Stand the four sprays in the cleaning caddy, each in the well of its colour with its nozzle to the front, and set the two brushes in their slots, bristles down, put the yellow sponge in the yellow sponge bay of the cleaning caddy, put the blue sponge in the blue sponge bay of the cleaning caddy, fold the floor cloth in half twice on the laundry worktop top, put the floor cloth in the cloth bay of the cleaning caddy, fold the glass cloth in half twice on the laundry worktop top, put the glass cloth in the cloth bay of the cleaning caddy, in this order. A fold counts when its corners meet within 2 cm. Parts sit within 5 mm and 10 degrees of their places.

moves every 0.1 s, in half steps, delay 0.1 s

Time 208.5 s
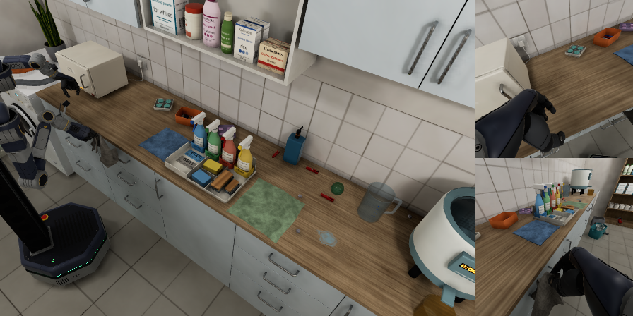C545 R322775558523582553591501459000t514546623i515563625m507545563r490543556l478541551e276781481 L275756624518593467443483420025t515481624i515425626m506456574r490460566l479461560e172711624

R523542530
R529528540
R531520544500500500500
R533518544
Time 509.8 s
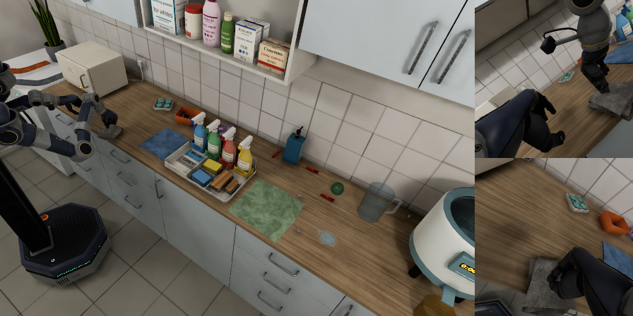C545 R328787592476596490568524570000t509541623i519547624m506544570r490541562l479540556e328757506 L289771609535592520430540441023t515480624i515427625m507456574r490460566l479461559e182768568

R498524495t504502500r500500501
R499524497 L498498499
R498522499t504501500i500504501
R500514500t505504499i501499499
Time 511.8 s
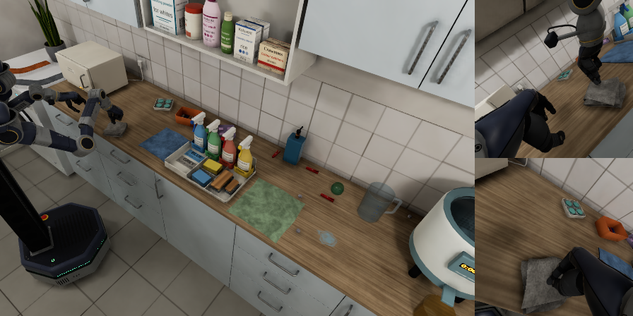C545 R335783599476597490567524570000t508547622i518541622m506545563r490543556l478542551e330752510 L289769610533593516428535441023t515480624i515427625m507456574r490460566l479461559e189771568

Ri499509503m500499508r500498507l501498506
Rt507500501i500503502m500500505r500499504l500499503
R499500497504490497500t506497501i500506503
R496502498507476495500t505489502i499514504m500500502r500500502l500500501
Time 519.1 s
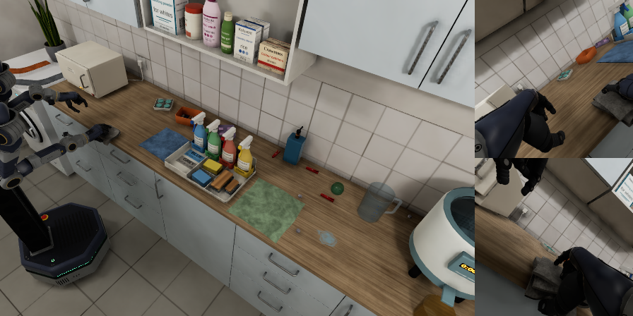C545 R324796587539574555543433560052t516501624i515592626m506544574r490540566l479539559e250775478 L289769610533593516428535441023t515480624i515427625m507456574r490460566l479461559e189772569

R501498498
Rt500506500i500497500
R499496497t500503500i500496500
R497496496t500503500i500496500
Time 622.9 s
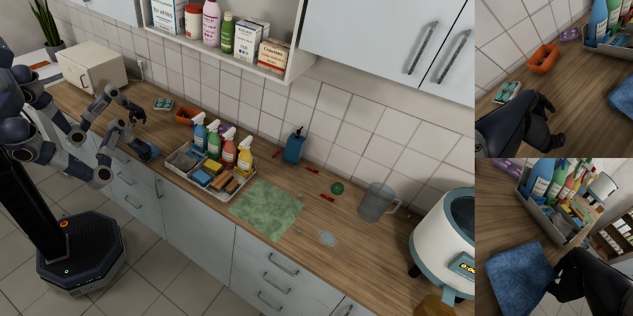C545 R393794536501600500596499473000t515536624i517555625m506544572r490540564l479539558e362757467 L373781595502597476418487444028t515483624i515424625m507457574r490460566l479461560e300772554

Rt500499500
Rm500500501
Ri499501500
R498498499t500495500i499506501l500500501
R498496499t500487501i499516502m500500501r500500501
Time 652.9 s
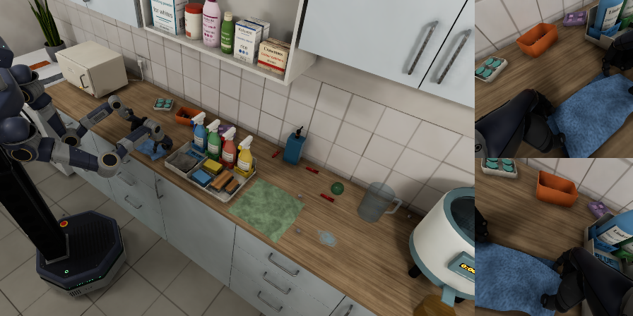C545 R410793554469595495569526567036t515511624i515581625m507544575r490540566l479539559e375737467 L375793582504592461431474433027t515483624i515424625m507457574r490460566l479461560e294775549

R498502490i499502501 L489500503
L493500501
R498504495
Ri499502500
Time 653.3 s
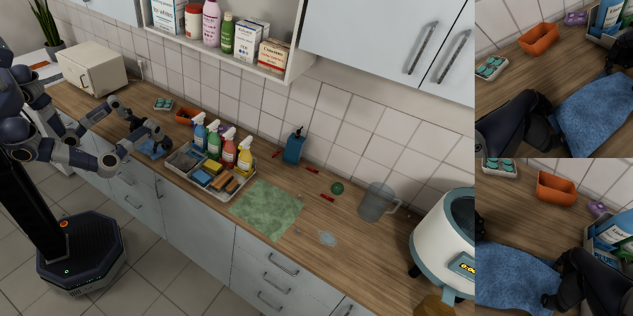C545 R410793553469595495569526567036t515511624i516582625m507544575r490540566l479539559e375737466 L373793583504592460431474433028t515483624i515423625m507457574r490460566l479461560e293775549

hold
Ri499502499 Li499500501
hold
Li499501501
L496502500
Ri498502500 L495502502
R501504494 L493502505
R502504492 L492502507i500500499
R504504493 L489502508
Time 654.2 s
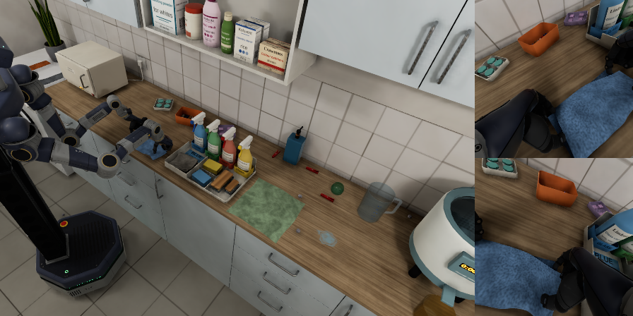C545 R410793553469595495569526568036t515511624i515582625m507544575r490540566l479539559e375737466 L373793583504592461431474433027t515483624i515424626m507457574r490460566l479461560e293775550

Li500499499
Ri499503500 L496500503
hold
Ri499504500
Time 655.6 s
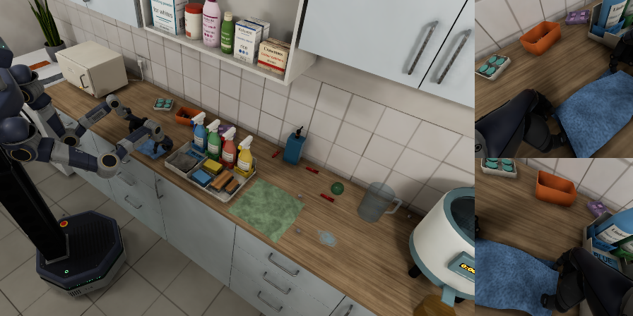C545 R411793553469595495569526568036t515511624i515582626m507544575r490540566l479539559e375737466 L372794584504592461431474433027t515483624i515424625m507457574r490460566l479461560e292775550

R497472492497506501500i499504499 L504470502500506500500i500489499
R487470482500520500500i500501499 L511468508500522500500i500495500
R473476470500536500500i501497500e503500456 L521476516500536500500i500501500
R460486472504544500500 L530486511500542496500i500504500
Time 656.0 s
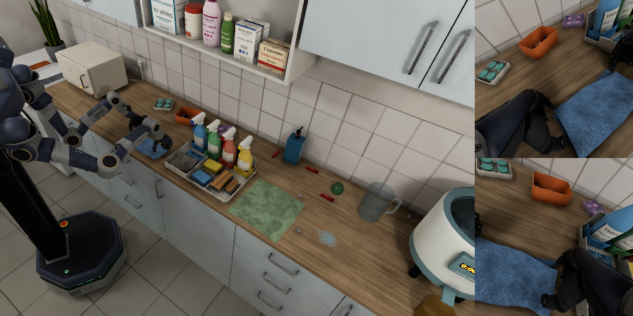C545 R410789551469595497574527562038t515511624i514586625m507544575r490540566l479539559e376736463 L373789585501592460426474438038t515488624i515414625m507457574r490460566l479461560e297774551

R455492483512544499500i501497500 L537492503500542491500
R451496490513542498500 L538494497499540488500i500502500
R454496494513542498500 L538494493498540487500
R455496499513544496500 L535496489497540489500
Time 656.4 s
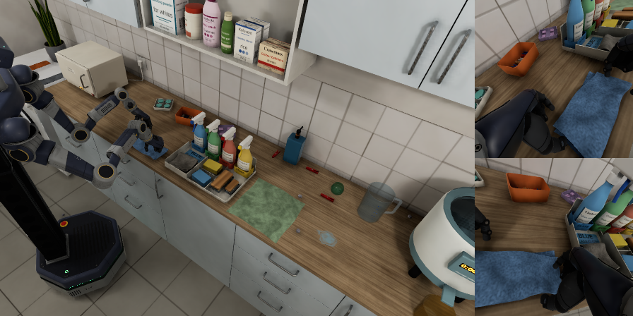C545 R401787547471595513590522536037t515511624i515582625m507544575r490540566l479539559e374741454 L381787587493592461409478465037t515489624i515417625m507457574r490460566l479461560e306769556

R458498503512544495500e486524502 L532496485497540489500
R460498508510544494500 L530498482495540488500
R462498512511544492500 L526498480494540490500
R466500514510542489500 L523500478494540490500
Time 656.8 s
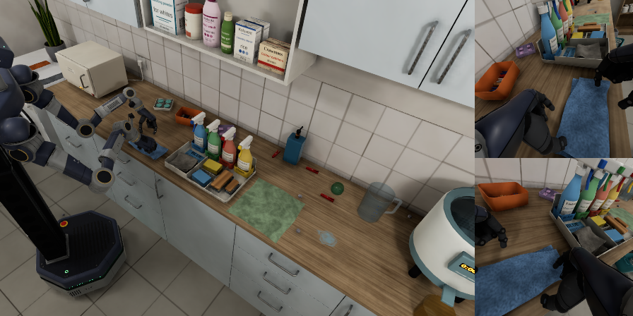C545 R393786548483594530598516506037t515511624i515582625m507544575r490540566l479539559e370747453 L388787583488591461401485495037t515489624i515418625m507457574r490460566l479461560e312764560

R470502518510542489500 L520500474494540490500
R474502520507544490500e490512553 L517500473493540492500
R478502520506544489500e491506561 L515500472490540493500
R484502521506544488500e486504565 L510502472490540493500
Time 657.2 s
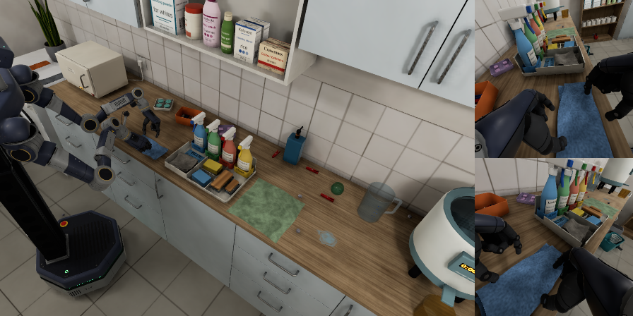C545 R387787553502592540596509475037t515511624i515582625m507544575r490540566l479539559e366752463 L393787578481591462404492527037t515489624i515418625m507457574r490460566l479461560e318759564

R486504522506542488500e484502566 L507502470492538494500
R492502520505534487500 L500500473491532495500
R497500519503526486500 L496498478490524497500
R499500511502514492500 L496498487495512497500
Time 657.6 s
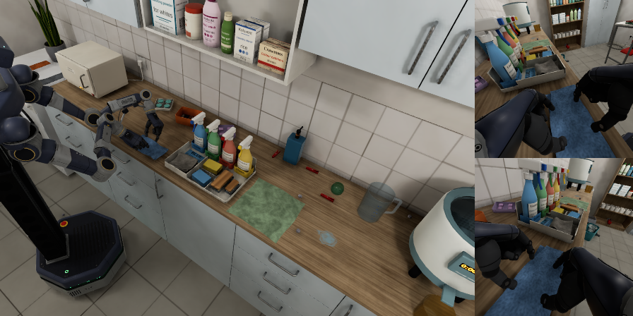C545 R385787558523589540585502447037t515511624i515582625m507544575r490540566l479539559e363753476 L395787572474589462416498554037t515489624i515418625m507457574r490460566l479461560e323752568

L497500494
hold
R499498497500500500500
R498498499
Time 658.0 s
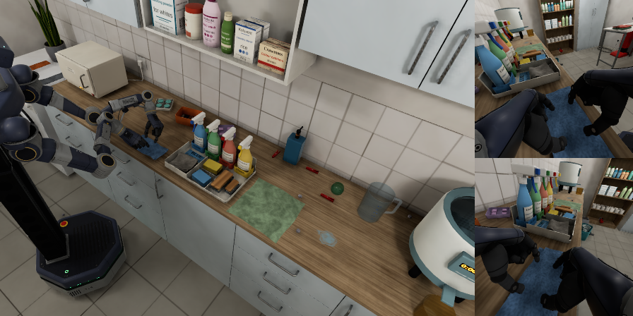C545 R386787559528588539581500442037t515511624i515582625m507544575r490540566l479539559e362753480 L394787571473588461419501558037t515489624i515418625m507457574r490460566l479461560e323751569

hold
hold
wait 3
R501500498 L497498496
hold
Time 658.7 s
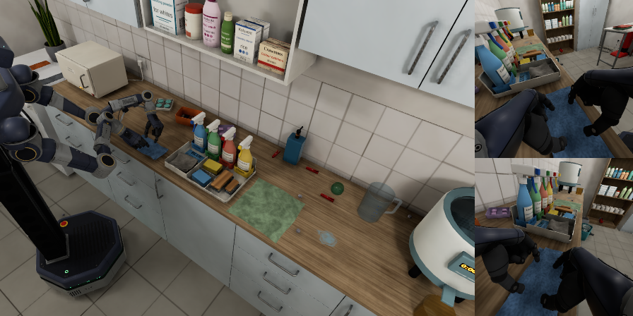C545 R386787559528588539581500442037t515511624i515582625m507544575r490540566l479539559e362753480 L394787570473588461418501558037t515489624i515418625m507457574r490460566l479461560e323751569

hold
L496498498
hold
R499500497
R500506496 L501504498
R500512496500502500500 L504512497497502501500
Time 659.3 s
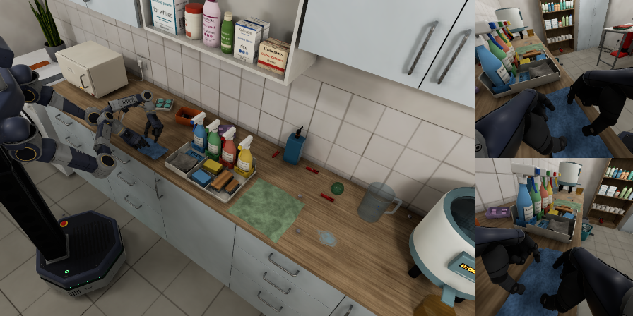C545 R386787559528588539581500442037t515511624i515582625m507544575r490540566l479539559e362753480 L394787570473588461418501558037t515489624i515418625m507457574r490460566l479461560e323751569

R500518496 L502516496
R499520497 L501518498
R498518499 L498518499
R498514499 L498514499
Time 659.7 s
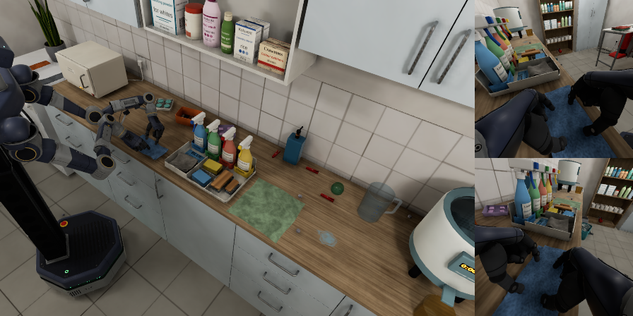C545 R387791558529588538581500441037t515511624i515582625m507544575r490540566l479539559e361754479 L395791570472587460419501559037t515489624i515418625m507457574r490460566l479461560e324750570

R498512499 L496512498
R499512497 L496510498
R498510499 L498508499
R498508499 L498508499
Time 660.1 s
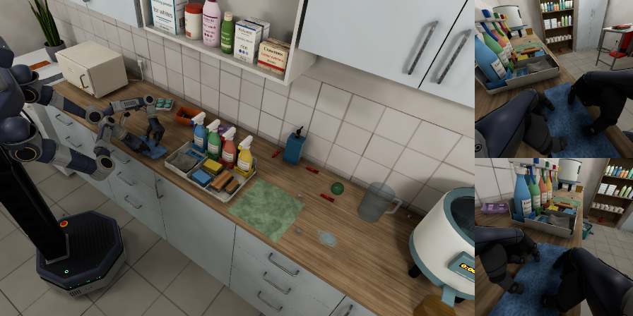C545 R387794558529588538581500441037t516511624i515582625m507544575r490540566l479539559e360755479 L395794570472587460419501559037t515489624i515418625m507457574r490460566l479461560e323751570

Rt499500500
hold
Ri499500500
hold
Rt499504500i499496500 Lt499496500i499504500
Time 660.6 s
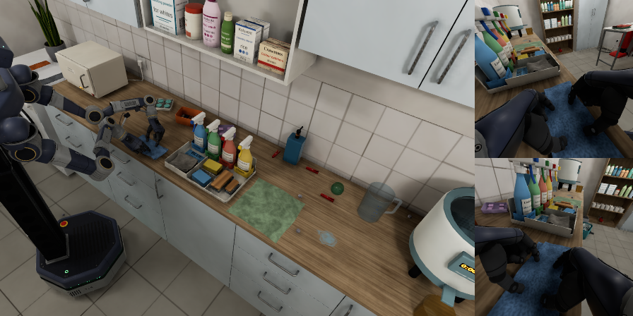C545 R386795559529588539581500441037t516511624i515582625m507544575r490540566l479539559e360756479 L395795570472587460419501559036t516489624i515418625m507457574r490460566l479461560e323750571

Ri500495500 Li499505500
Rt499505500 Li500505500
Ri500495500 Lt499496500i500505500
Rt499504500i500495500 Lt499496500i500505500
Rt499504500i500495500 Lt499496500i500505500
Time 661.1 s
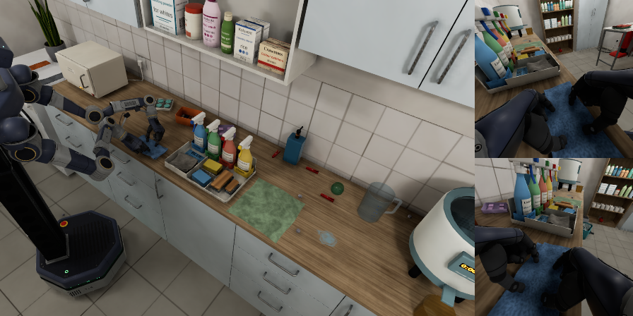C545 R386795559529588539581500441032t516514624i515579625m507544575r490540566l479539559e360756479 L395795570472587460419501558032t516487624i515422625m507457574r490460566l479461560e323750571

Rt499504500i500495500 Lt499495500i500505500
Rt499504500i500495500 Li500505500
Rt499505500i500495500 Lt499495500i500505500
Ri500495500 Lt499495500i500505500
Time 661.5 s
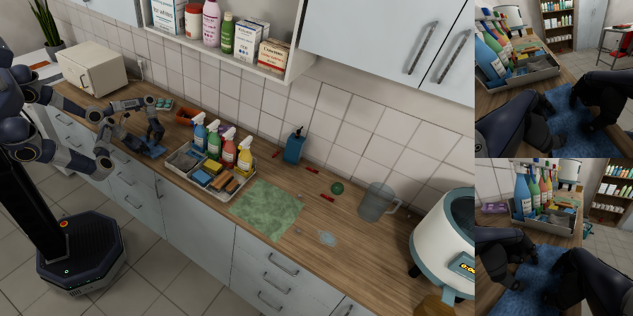C545 R386795559529588539581500441028t516516625i515575625m507544575r490540566l479539559e360756479 L395795570472587460419501558027t516484625i515427625m507457574r490460566l479461560e323750571

Rt499505500i500495500 Lt499495500i500506500
Rt499505500i500495500 Lt499495500i500506500
Rt499505500i500495500 Lt499494500i500506500
Rt499506500i500494500 Lt498494500i500506500
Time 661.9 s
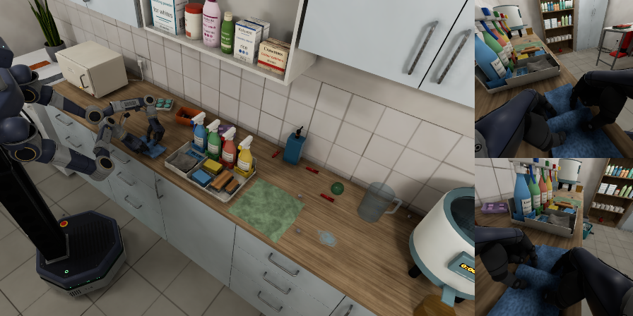C545 R386795559529588539581500441022t516520625i516571626m507544575r490540566l479539559e360756479 L395795570472587460419501558021t516481625i515432626m507457574r490460566l479461560e323750571

Rt499506500i500494500 Lt498494500i500507500
Rt499507499i500494499 Lt498493499i500507499
Rt499507499i500493499 Lt499493499i501508499
Rt498506500i500494500 Lt499493499i501507499
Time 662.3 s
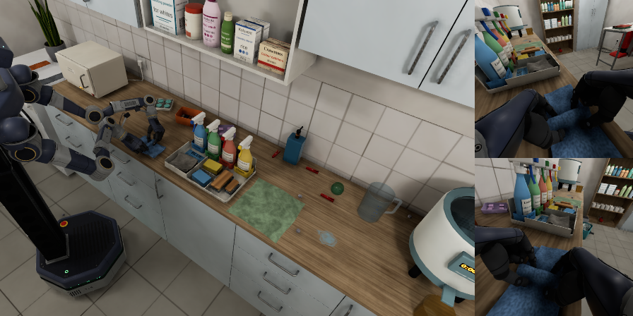C545 R386795559529588539581500441014t517525625i516565626m507544575r490540566l479539559e360756479 L395795570472587460419501558013t516475625i515438626m507457574r490460566l479461560e323750571

Rt498505500
Rt498505500i500494500 Lt499494500i501506500
Rt499508499i501492499 Li501506500
Rt499508499i501491499 Lt499494499i501507499
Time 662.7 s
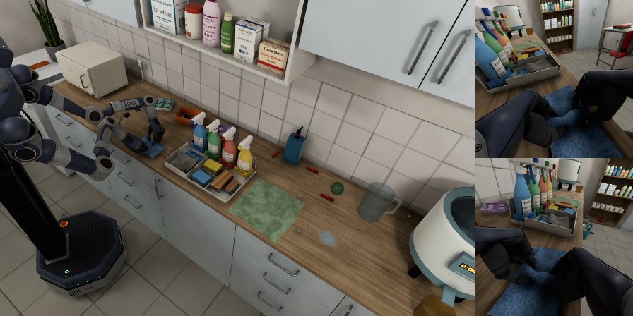C545 R387795559529588539581499441009t516529625i516562626m507544575r490540566l479539559e360756479 L395795570472587460419501558007t517472625i516443626m507457574r490460566l479461560e323750571

Rt499504499i501496499 L497504496t498497499i501509498
Rt499509497i501490497m500500499 Lt499493498i501507498
Rt500515496i502485495m500500497r500500497l500501498 Lt499488497i501511496m500500498r500500499l500500498
Rt500518495i503483494l501500497 Lt500483495i503515494m500500497r500500497l501500497
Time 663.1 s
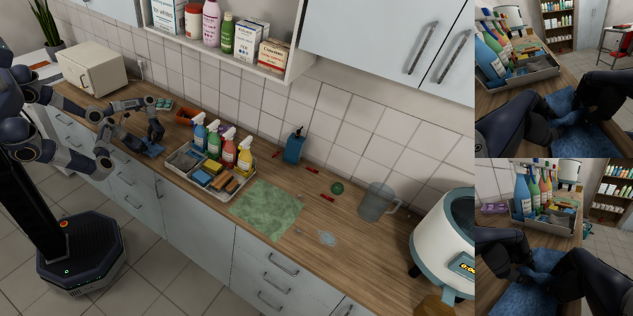C545 R387795559529588539581499441005t516531625i516558626m507544574r490540566l479539559e360756479 L395795570472587460419501558005t516472625i516446626m507457574r490460566l479461560e323750570

Rm500500497r500500497 Lt500482495i503516494m500500497
Rm500500497r500500497l501501498 Lm500500497r500500497l501499497
Rm500500497r500500497l501500498 Lm500500497r500500497
Rm500500497l500500498 Lm500500497l500500498
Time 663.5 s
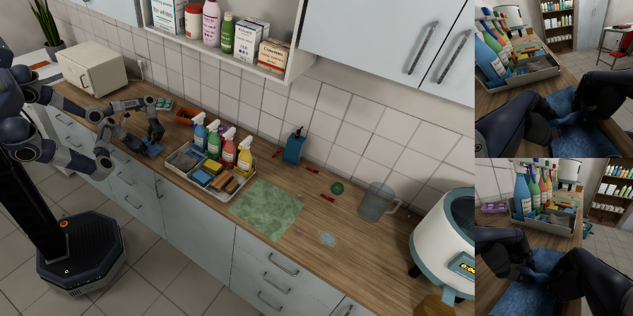C545 R386795558529588539581500441001t518533625i517555626m507544570r490540562l479540556e360756479 L395795570472587460419501558002t517469625i518448626m507457570r490460562l479460556e323750570

Rm500500497r500500497l500500498 Lm500500497r500500497l500500498
Rm500500497l500500498 Lm500500497l500500498
Rm500500497r500501497l500501498 Lm500500497r500499497l500499498
R498500499m500500497l500501498 L496500498m500500497l500499498
R500486500m500500497e508490506 L495484497r500499498l500499498
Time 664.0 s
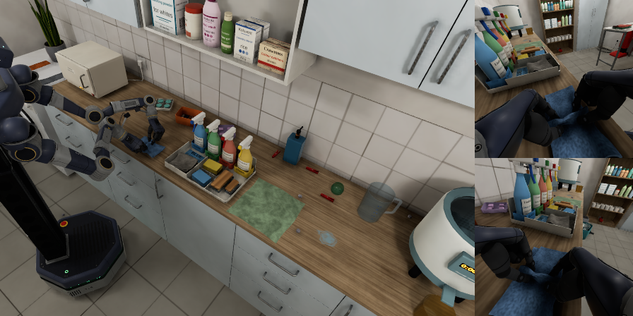C545 R386795558529588539581500441001t518534625i517555626m507544566r490541558l479540553e360756479 L395795570472587460419501558002t517469625i518448626m507457566r490459558l479459553e323750570

R499468502m500501498r499501499l500501499e513484509 L493466496m500499498
R497450501500498500500l500501499e515482506 L491450495500498500500r499499498l500499499
R493440496500494500500m500501499r499501499e514482498 L488440494500494500500
R490438484501482498500r500502499e520486474 L481440485500482500500m500499499r499499499
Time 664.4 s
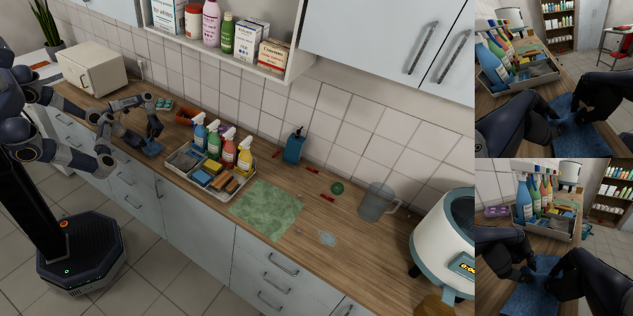C545 R386787559528588539581500442001t518534625i517555625m507545563r490542557l478541551e362753480 L394787570473588460418501557002t516469625i518448626m507456563r490458556l478458551e323752569

R490444472500470500500 L474446480500470500500r500499499e479534453
R489456465500464500500 L468456474500466500500
R489464465500462500500 L467464472500464500500r500499500
R486470466500462500500 L467468472499462502500
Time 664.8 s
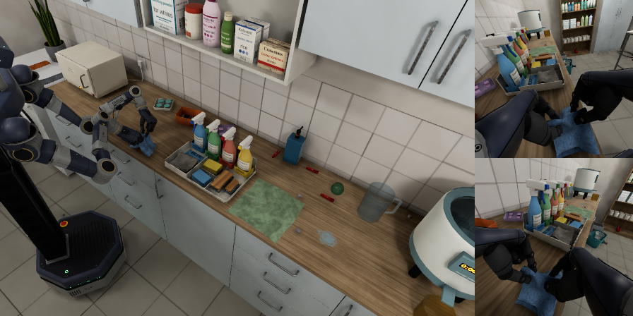C545 R384776553519588544592499462001t519534625i517554625m507545563r490543556l478542551e367751470 L389776565483588455407501537002t515468624i518447626m507455563r490457556l478458551e318759559

R487470468500462500500e510490429 L466470473499462502500
R489472469500462500500e508486428 L466472473500462500500
R490474468500462500500e502488427 L466474471499464502500
R489478469499462502500e499488429 L466478471499464502500
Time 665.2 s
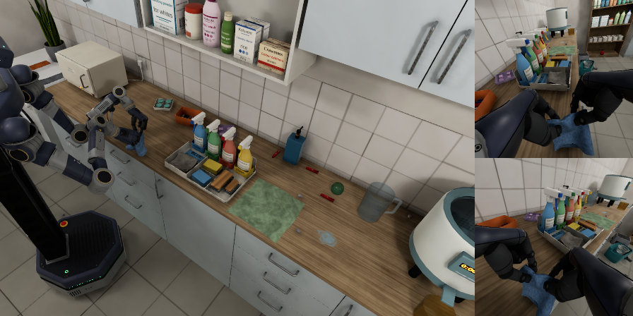C545 R381770546506588548599499490001t519533625i517554625m507545563r490543556l478542551e369749454 L382769559497588452400501509001t513468624i518447626m507455563r490457556l478458551e308767550

R488482471498462504500e496486430 L468482470499462502500
R490486472498462504500e491486430 L467488469498462504500
R490490472498462504500e490484434 L467492469497462505500
R489494474498462504500e488482437 L467496469495464504500
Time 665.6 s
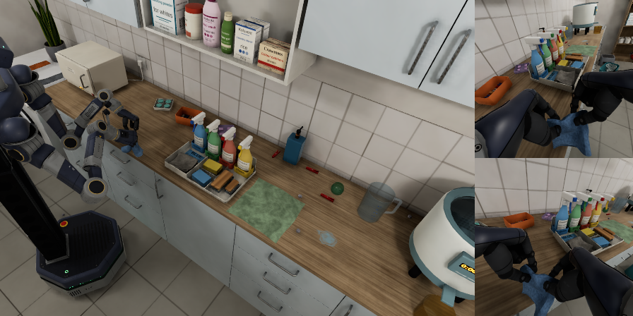C545 R378766540490588546598501519001t520533625i517554625m507545563r490543556l478542551e367746439 L376766553509587452402499479001t512467624i518447626m507455563r490457556l478458551e297773544

R488498476497462505500e488480444 L467500469495464504500
R488500476497462505500e489478451 L467500467497462505500
R488500476497462505500 L467500467497462505500
R487500477497462505500 L468500465497464505500
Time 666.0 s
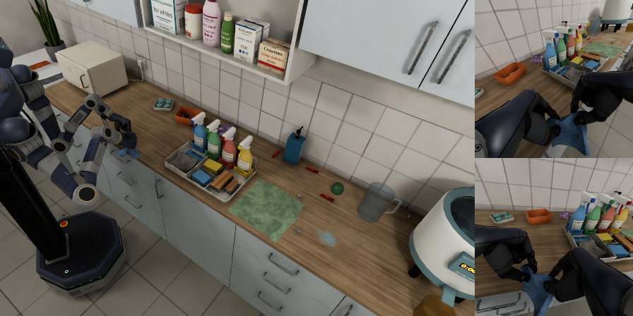C545 R375766534474589539589505546001t520533625i517554625m507545563r490543556l478542551e365742427 L369766545519587454412495452000t511466624i518447626m507455563r490457556l478458551e286777542

R489500478497462505500 L468500465496464507500
R487500477496462507500 L468502465496462507500
R486502479496462507500 L471502465497464505500
R486502484497466505500 L474500468497468505500
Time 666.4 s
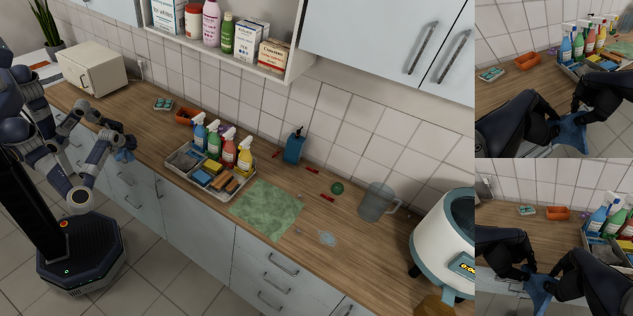C545 R372767528461588527571511569001t520533625i517554625m507545563r490543556l478542551e363738420 L363766538528587459429490430000t510466623i518447626m507455563r490457556l478458551e278778541

R489500487498472504500 L477498475497474505500
R493498492499484502500 L487500486498484504500
R496502498 L495504497
R497518501496500503500e504498505 L497518501496500503500
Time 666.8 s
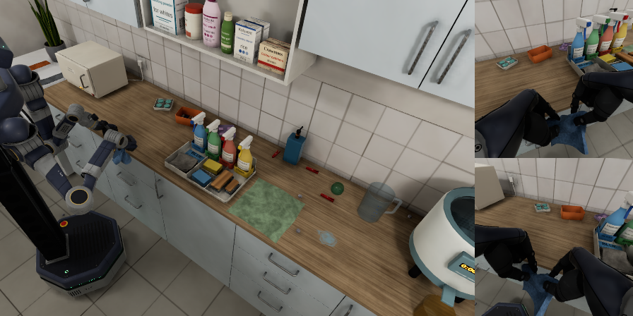C545 R370767526455587519559513580001t521533625i517554625m507545563r490543556l478542551e363737419 L360766533532587463442487419000t509465623i518447626m507455563r490457556l478458551e277778540

R499536502491500504500 L498534504491500504500
R500550504489500508500 L500550504489500508500
R500560504488500510500 L500562504486502509500
R503564508486500509500 L503566508486500509500
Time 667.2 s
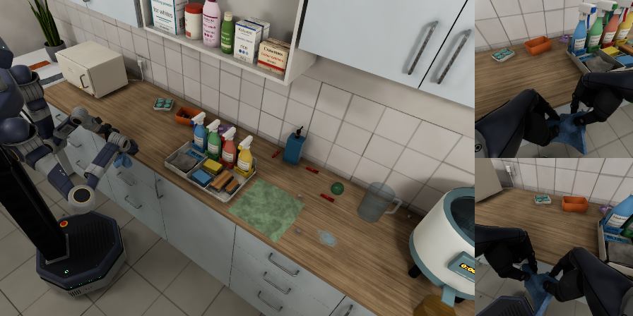C545 R370776526450586514558521579001t520533625i517554625m507545563r490543556l478542551e364738421 L360775534528586457443479421000t509466623i518447626m507455563r490457556l478458551e274780543

R508562515486500509500e517506536 L506560514486500509500
R518548530489500508500 L517546532489500508500
R529532544491500504500 L529532544492500507500
R536520553494500503500 L534520552494500503500
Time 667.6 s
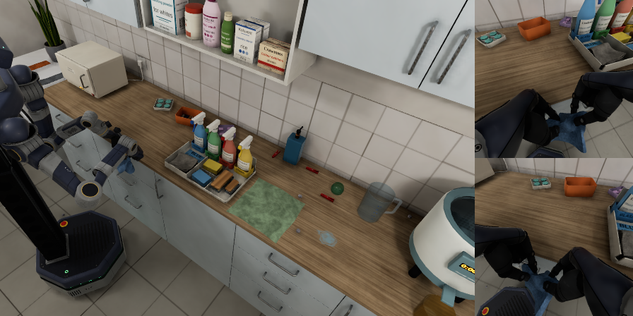C545 R374788530445583506556532577001t520533625i517553625m507545562r490543556l478542551e368740429 L363787538522583450445468423000t509466623i518448626m507455563r490457556l478458551e270781547

R539512554496500503500 L537512555495500502500
R538506556496500503500 L537508558496500503500
R537504558495500502500e523482573 L537506558496500503500
R539504559495502502500e522478579 L539504559496500503500e561482482
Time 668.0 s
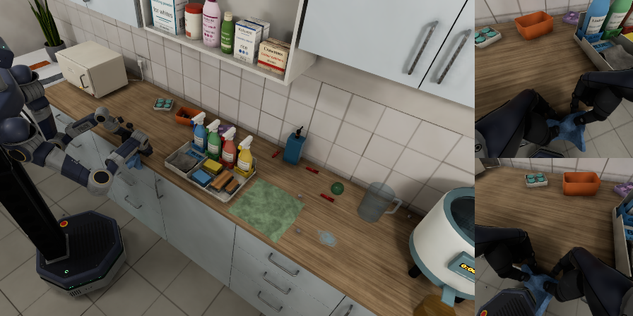C545 R382791542442581502554536576001t520533625i517553625m507545562r490543556l478542551e373739444 L372790550520582446445464425000t509466624i518448626m507455563r490457556l478458551e279779543

R541502560495502502500e516480583 L541502560495500504500
R539502559495500502500e507482585 L539502559495500504500
R538500556496500503500e502482587 L536500557496498503500
R532500546496500503500 L530500547496498503500
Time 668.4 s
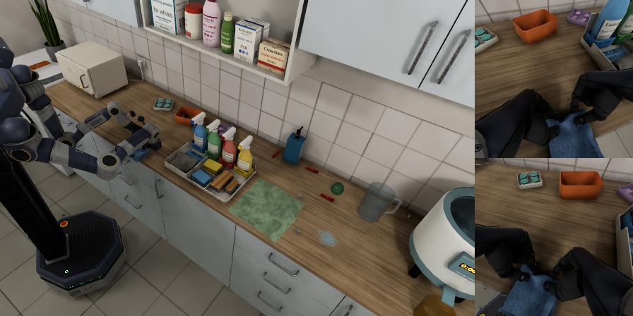C545 R392792555440580499554541574001t520533625i517553625m507545562r490543556l478542551e377734462 L381791563517580443446459426000t509466624i518448626m507455563r490457556l478458551e293774541

R523500534497502501500 L523500534496500503500
R511498517 L511498517
R503498504 L502498505
hold
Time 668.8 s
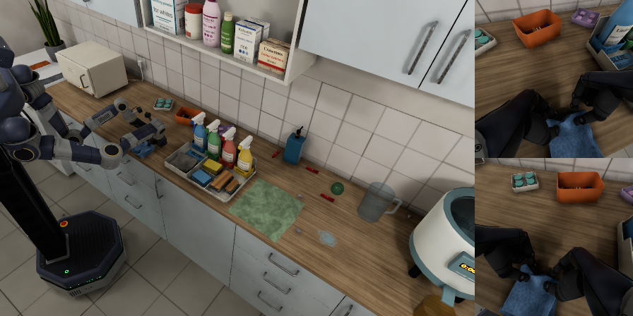C545 R396792562439579498553543573001t520533625i517553625m507545562r490543556l478542551e376731475 L386791570516579441447456427000t509466624i518448626m507455563r490457556l478458551e301771543

hold
hold
hold
hold
R498498499i501489496
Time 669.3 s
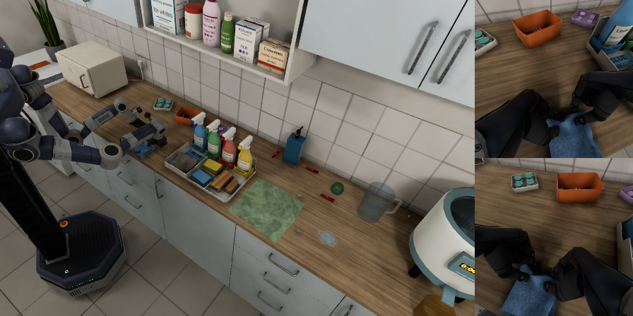C545 R396792562439579498554543573001t520533625i517553625m507545562r490543556l478542551e376732475 L386791570516579441447456427000t509466624i518448626m507455563r490457556l478458551e301771543

R499498502t496504498i499500499m500499503r500499502l500499501 L499500502t506494499i499506498m500501503r500501502l501501501
R501498503t495483500i498523502m500499507r500499504l501499503 L501500503t506507500i498488500m500502507r500502506l501501503
R501498503t496469500i498537501r500496507l501498507 L501498503t506515501i497478501m500501507r500502505l501503506
R501498503t498467499i499535500r500498508l500499505 L501498503t505516501i498476499m500500506r500501507l501502507
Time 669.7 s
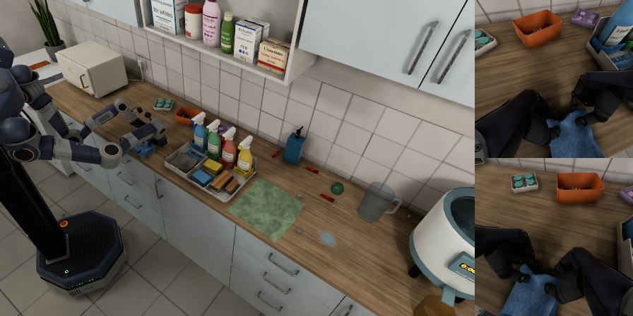C545 R397792562439579498554543573013t516527625i516565626m507544567r490542559l478541553e376731475 L386791570516579441447456427004t512469624i516443626m507457567r490459560l479459553e302770543

R501496503t500479499i500521498m499500506 L501496503t502512500m500500502r500501505
R500482500t499492499l500500502 L499482502t500505500i500494499m500500502l500500502
R499466497t499499500i500504499 L496466503m499500503r500500502l500500501
R497448492i500501500m500500501r500500501 L485452508
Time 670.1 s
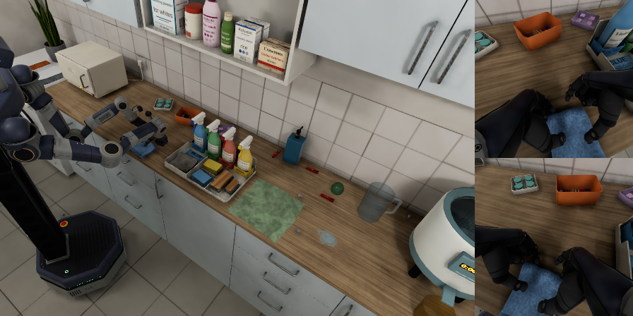C545 R397789563439579498554543573054t515500624i515593625m506544574r490540565l478540558e376731476 L387789571516579441447456427028t515483624i515423626m507457571r490460565l479461559e303770543

R494438486l501500501 L472446515501500498500i500501500
R482436475505500491500i500499500e516478448 L454456523508504493500m500500501
R467446467510500481500e515486420 L441472530517510489500
R461470466517502468500e507498409 L448490522527518483500
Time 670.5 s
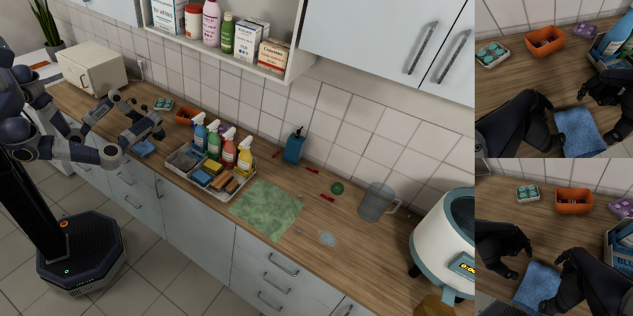C545 R395777559444583500556538574053t514500625i515594625m506544574r490540566l479539559e379726469 L379779575518581445444462426028t515483624i515423626m506457574r490460566l479461559e304770544

R462492473523504460500 L462502512534522477500
R462504478525502457500 L470508505538524475500
R463506481526502455500 L473508504540524476500
R462506482526502455500 L473510504540522476500
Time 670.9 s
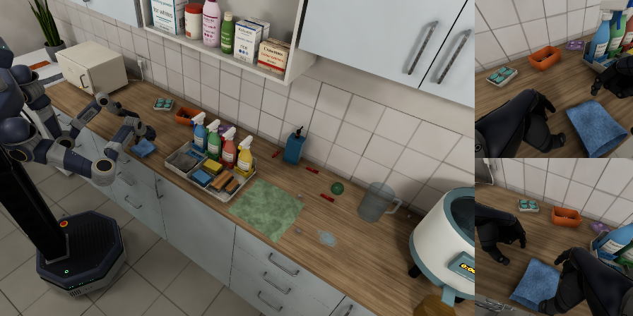C545 R389775554472595516565506576053t514500625i515593625m506544574r490540566l479539559e379728449 L372780579525590464428492431028t515483624i515424626m506457574r490460566l479461559e288777546

R462506482525502457500 L473510504538522475500
R462508482526502455500 L474510507538524475500
R465510481526504455500 L474510507538524475500
R468510483526504455500 L474512507538522475500
